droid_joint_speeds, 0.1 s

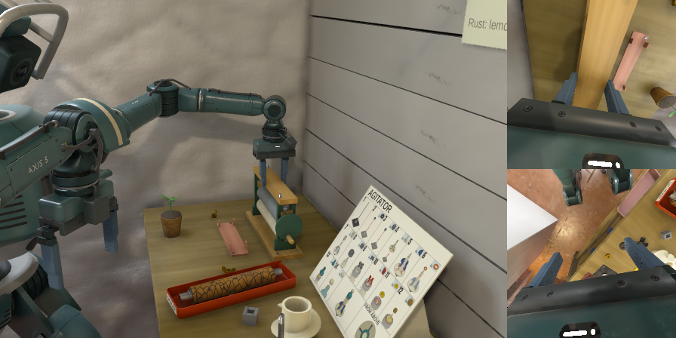R joints 105 27 -79 126 111 -96 102, 283 -58 276, 0 0 -100, 0 100 0, 110. L joints 55 100 -61 79 97 -85 110, 301 656 170, 0 0 -100, -77 -64 0, 47. Torso joints 248. Base. Camera 809 -575 675, -40 86 -33, 91 42 1

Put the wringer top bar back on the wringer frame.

[0.00, 0.00, 0.00, 0.00, 0.00, 0.00, 0.00, 0.00, 0.00, 0.00, -0.02, -0.02, 0.02, 0.02, -0.02, 0.47, 0.000, 0.000, 0.000, 0.00]
